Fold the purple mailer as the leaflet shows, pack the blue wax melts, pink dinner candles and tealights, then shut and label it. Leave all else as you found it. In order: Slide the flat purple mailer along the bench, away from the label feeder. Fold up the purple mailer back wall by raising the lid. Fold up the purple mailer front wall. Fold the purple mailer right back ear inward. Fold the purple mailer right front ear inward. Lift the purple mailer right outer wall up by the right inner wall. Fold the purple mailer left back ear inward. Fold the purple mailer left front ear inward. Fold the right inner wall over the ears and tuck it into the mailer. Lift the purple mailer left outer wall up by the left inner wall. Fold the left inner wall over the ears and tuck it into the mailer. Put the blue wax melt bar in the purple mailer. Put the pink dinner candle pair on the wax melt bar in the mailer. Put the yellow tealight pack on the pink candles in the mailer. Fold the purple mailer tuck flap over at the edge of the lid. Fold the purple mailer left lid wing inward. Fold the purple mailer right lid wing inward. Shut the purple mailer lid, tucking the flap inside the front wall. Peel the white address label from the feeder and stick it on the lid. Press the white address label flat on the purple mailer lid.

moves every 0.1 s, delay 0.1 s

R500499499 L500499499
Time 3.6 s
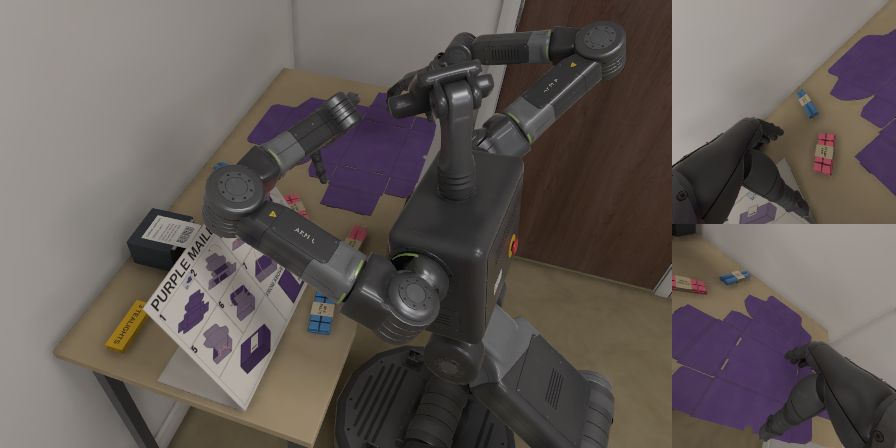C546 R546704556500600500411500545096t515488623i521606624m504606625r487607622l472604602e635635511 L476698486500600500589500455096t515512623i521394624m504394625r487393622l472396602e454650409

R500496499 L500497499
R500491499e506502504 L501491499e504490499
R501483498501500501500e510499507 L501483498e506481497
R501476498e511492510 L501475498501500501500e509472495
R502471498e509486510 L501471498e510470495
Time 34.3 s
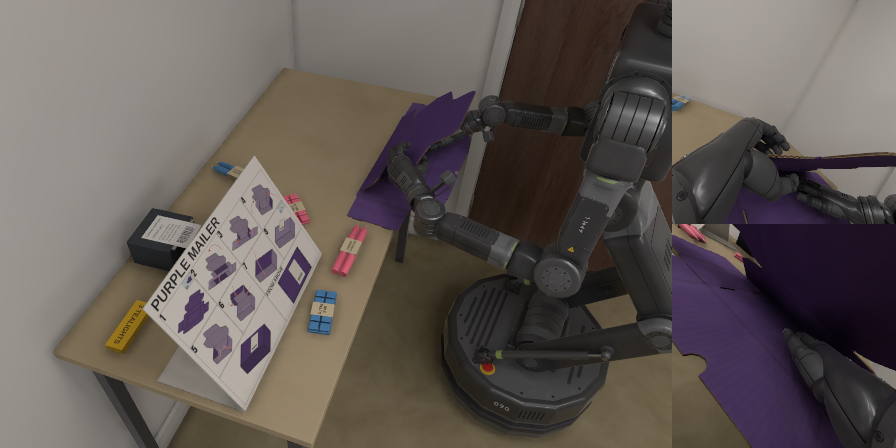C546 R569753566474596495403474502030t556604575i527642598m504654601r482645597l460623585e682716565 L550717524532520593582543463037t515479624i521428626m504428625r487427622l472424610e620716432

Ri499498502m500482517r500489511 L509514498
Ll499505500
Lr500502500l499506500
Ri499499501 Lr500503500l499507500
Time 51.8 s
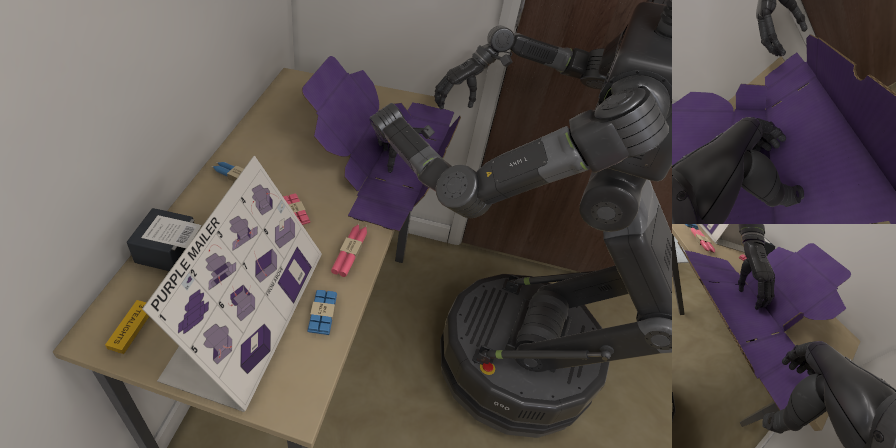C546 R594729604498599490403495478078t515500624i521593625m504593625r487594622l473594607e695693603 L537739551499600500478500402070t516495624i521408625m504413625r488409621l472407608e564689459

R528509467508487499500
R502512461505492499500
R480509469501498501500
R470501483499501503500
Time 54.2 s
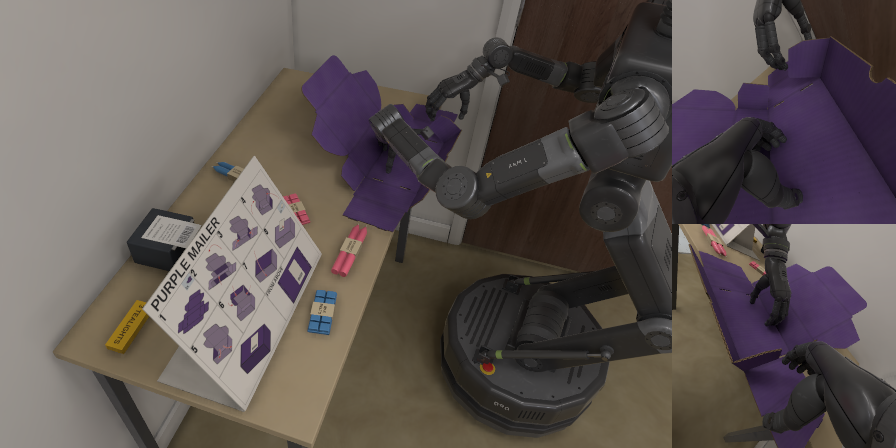C546 R582729592486599495405486473079t515500624i521594625m504593625r487594622l473594607e687700597 L537739550499600501478501402073t512498624i521411626m504411625r488409621l472407608e564689459

R526509525495484515500
R512504512
R501501502
R498501499500500500500
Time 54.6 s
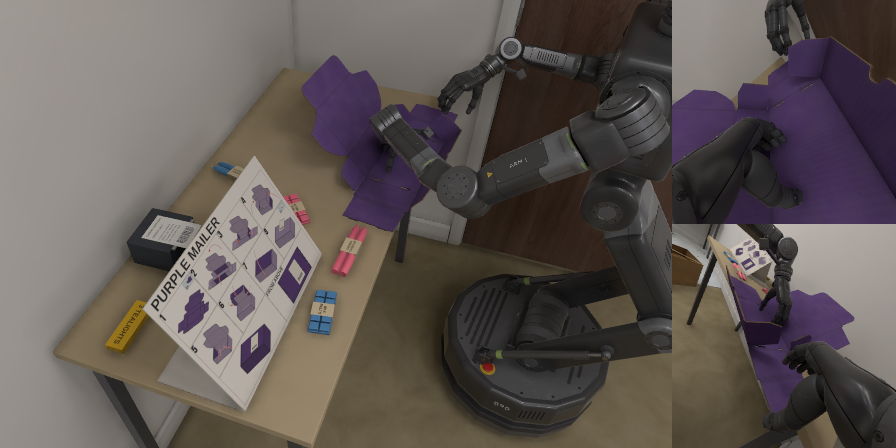C546 R590731600472595487414469459079t515500624i521594625m504593625r487594622l473594607e696697598 L537739550499600501478501402072t512498624i521411626m504411625r488409621l472407608e564689459

hold
hold
Re498504496
Re494513487
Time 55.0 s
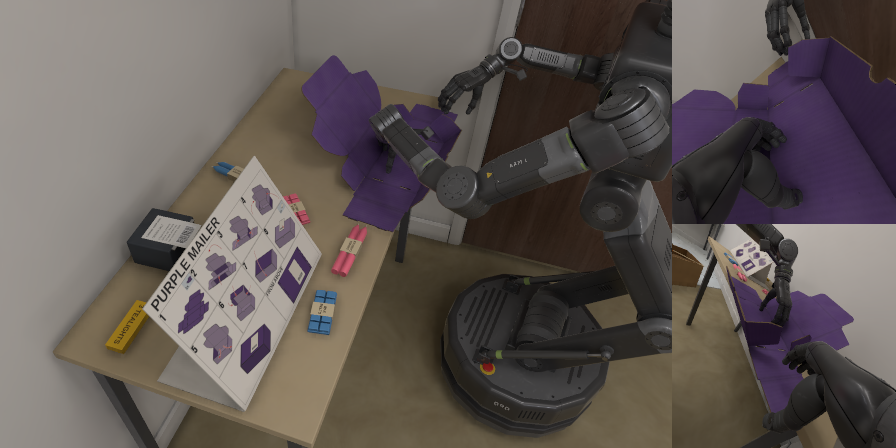C546 R590731600471595487414469459079t515500624i521594625m504593625r487594622l473594607e696697598 L537739550499600501478501402073t512498624i521411626m504411625r488409621l472407608e564689459

Re489521477
Re485524471
Re482523469
Re480521469
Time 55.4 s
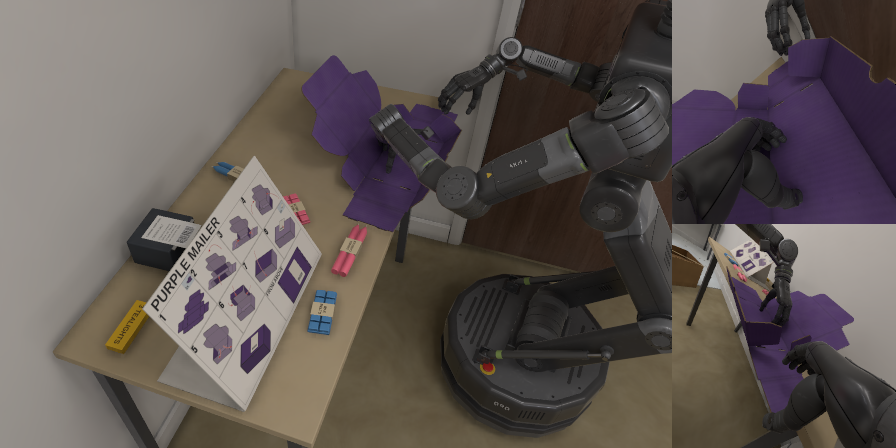C546 R590731600471595487415468459079t515500624i521594625m504593625r487594622l473594607e691706588 L537739550499600501478501402073t512498624i521411626m504411625r488409621l472407608e564689459

Re478519470
Re483512478
hold
hold
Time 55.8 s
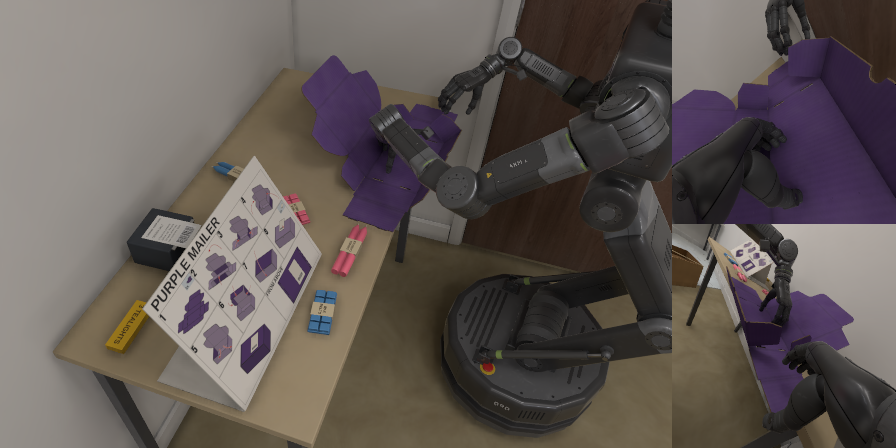C546 R590731600471595487414468459079t515500624i521594625m504593625r487594622l473594607e685711580 L537739550499600501478501402073t512498624i521411626m504411625r488409621l472407608e564689459

hold
R523516496493498511500t500499500i500501500m500502500r500502500l499502499
R545532493487497523500t500493500i500507500m500507500r500507500l499507497e540510460
R557547492484499531500t500488499i500511500m500513500r500511500l500507497e538512448
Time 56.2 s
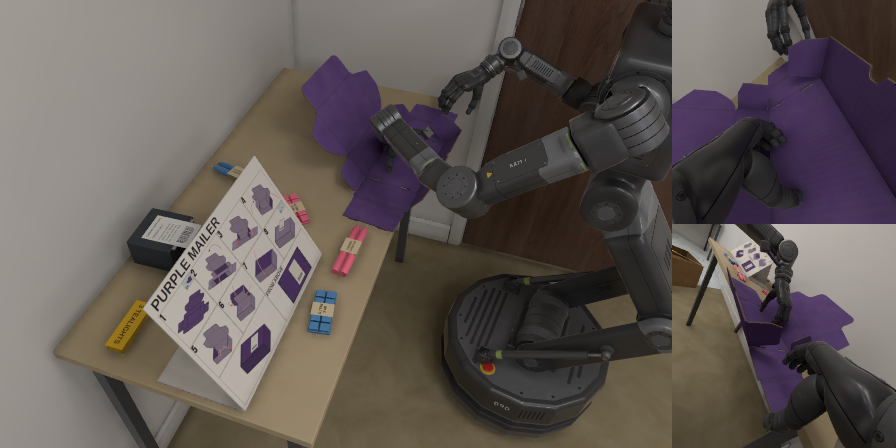C546 R594734599465592482418461459080t515499624i521594625m504594625r487595622l473594607e692712574 L537739550499600501478501402073t513498624i521411626m505411625r488409621l472407608e564689459

R545549492485502533500i500509499r500508500l500507497
R525550493487505530500i500505499m500506500r500506500l500506497
R507550493488508527500e481506488
R494546495490509523500e471504503
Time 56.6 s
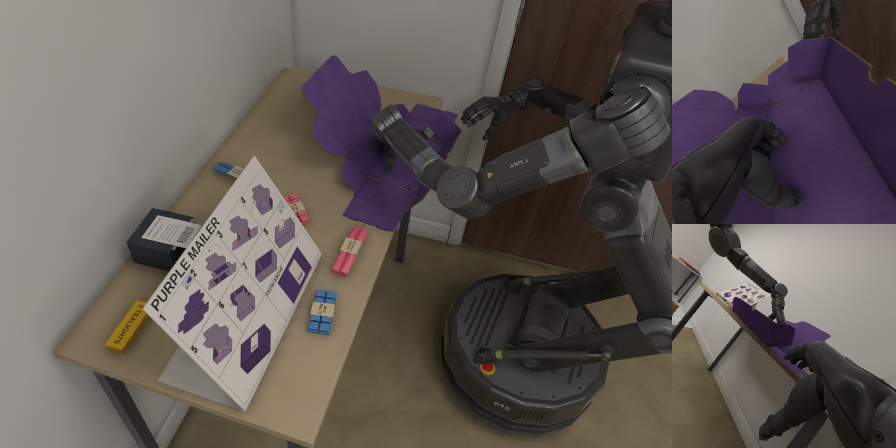C546 R608751595431565469441424472096t515488623i521605624m504606625r487606622l473602604e693716561 L537739550499600501478501402073t512498624i521411626m504411625r488409621l472407608e564689459

R483535501493507516500
R474520507496504509500
R470505512498502504500
R473496511
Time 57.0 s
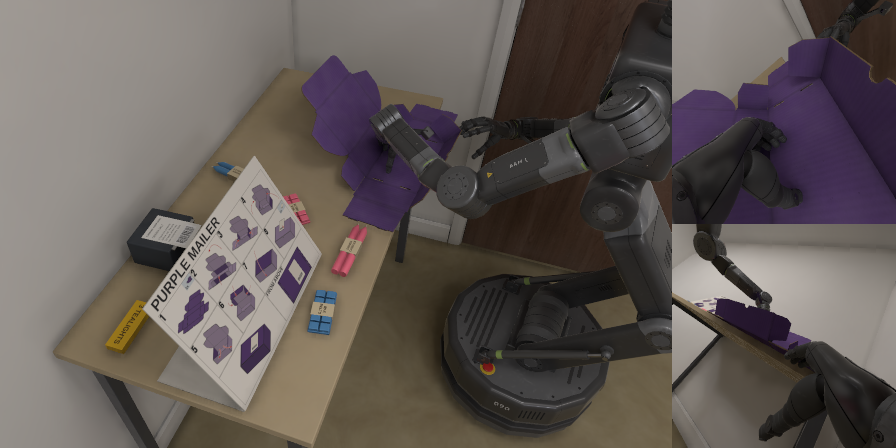C546 R601761596417547470456412484096t515488623i521606624m504606625r487607622l472604602e679715567 L537739550499600501478501402073t512498624i521411626m504411625r488409621l472407608e564689459

R483486508
R491477504
R497469500500500499500
R495462499500500498500
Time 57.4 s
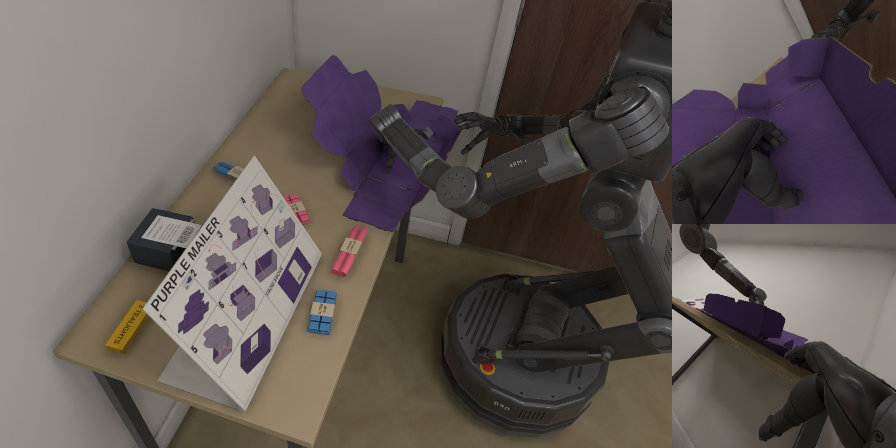C546 R596755598417547470456412484096t515488623i521606624m505605626r487607622l472604602e680716565 L537739550499600501478501402073t512498624i521411626m504411625r488409621l472407608e564689459

R491458496501499497500e525501491
R486455492502498496500m499503499e525499498
R483457487503495493500
R480461483504492490500m500501500
